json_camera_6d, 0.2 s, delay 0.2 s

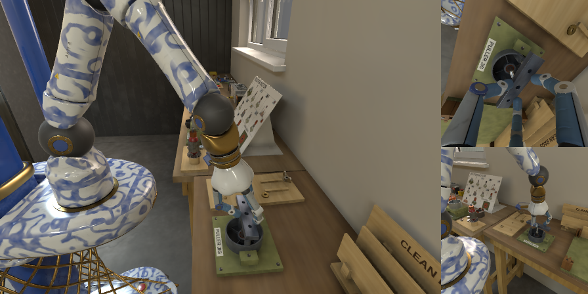R 51 152 519, 25 84 49, 96 -27 -4, 42, tips 0 -11 144, 29 24 147, -29 24 148. Base. Camera 479, 0 -89 -46
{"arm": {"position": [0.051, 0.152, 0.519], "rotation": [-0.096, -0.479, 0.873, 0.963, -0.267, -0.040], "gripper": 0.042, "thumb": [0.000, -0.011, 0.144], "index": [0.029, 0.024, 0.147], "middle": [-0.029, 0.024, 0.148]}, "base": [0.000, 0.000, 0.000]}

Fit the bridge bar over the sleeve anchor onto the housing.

{"arm": {"position": [0.049, 0.158, 0.522], "rotation": [-0.095, -0.470, 0.877, 0.920, -0.377, -0.102], "gripper": 0.027, "thumb": [0.000, 0.000, 0.138], "index": [0.029, 0.016, 0.146], "middle": [-0.029, 0.017, 0.147]}, "base": [0.000, 0.000, 0.000]}
